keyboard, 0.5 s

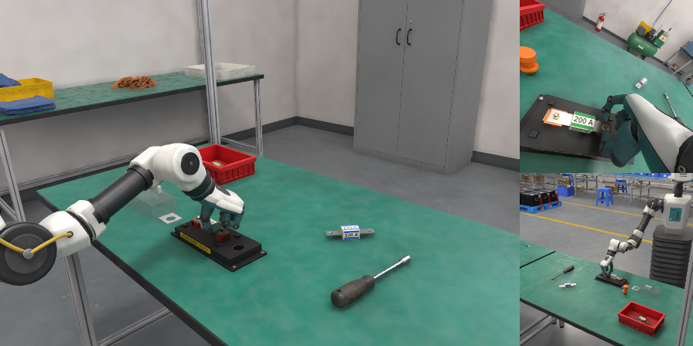R -104 472 889, -11 99 10, 89 5 46, 3, tips 15 33 107, 27 58 108, 6 44 64, -10 41 57, -22 42 51. Base. Camera 513, -1 35 94, 100 4 0

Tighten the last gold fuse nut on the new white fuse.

> d1 f1 w3 i5 q48 l5 x3 thumb 2 5 0 index -6 -4 1 middle 0 1 7 ring 0 1 7 little 1 -2 8
